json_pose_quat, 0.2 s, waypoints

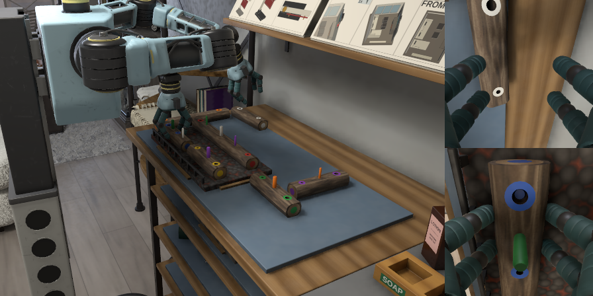R 311 131 55, 1 -1 -100, 100 9 1, 37, tips 18 -26 130, 19 28 131, -19 27 131, -19 -26 130. L 618 209 121, 43 4 -90, 89 13 44, 56, tips 19 37 131, 19 -36 131, -19 -36 131, -19 36 131. Base. Camera -53 -1084 572, 37 83 -41, 92 -40 1
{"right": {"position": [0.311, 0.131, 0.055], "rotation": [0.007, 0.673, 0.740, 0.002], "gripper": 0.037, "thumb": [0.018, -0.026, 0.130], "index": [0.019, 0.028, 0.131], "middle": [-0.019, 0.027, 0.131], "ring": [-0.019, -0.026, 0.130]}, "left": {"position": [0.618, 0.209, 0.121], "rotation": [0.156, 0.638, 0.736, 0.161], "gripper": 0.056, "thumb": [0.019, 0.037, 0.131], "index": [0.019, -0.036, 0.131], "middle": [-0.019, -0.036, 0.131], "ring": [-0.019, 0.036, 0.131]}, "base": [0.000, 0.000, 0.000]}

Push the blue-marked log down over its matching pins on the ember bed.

{"right": {"position": [0.311, 0.131, 0.054], "rotation": [0.007, 0.672, 0.740, 0.001], "gripper": 0.041, "thumb": [0.018, -0.029, 0.130], "index": [0.019, 0.031, 0.131], "middle": [-0.019, 0.030, 0.131], "ring": [-0.019, -0.030, 0.130]}, "left": {"position": [0.619, 0.209, 0.121]}}
